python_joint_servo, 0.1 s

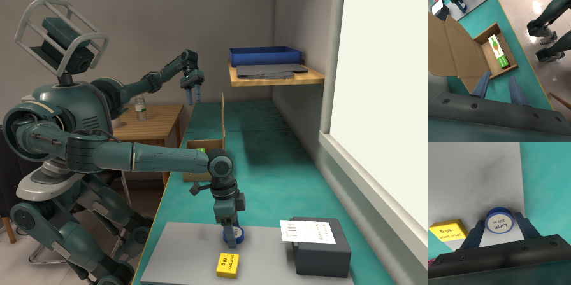R joints 95 34 -109 56 -81 70 -158, 635 -301 24, 16 -1 -99, 1 100 0, 68. L joints 87 78 -59 107 120 -89 93, 407 294 243, 18 -55 -82, -80 41 -45, 40. Torso joints 255. Base. Camera 707 -949 539, -16 92 -36, 99 16 -4
right.servo_j([1.653, 0.586, -1.908, 0.978, -1.413, 1.220, -2.760])
right.gripper.move(0.068)
left.servo_j([1.512, 1.358, -1.026, 1.873, 2.099, -1.552, 1.631])
left.gripper.move(0.040)
torso.move(0.255)
base.move(0.000, 0.000, 0.000)

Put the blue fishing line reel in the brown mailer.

right.servo_j([1.653, 0.586, -1.908, 0.977, -1.413, 1.220, -2.760])
right.gripper.move(0.065)
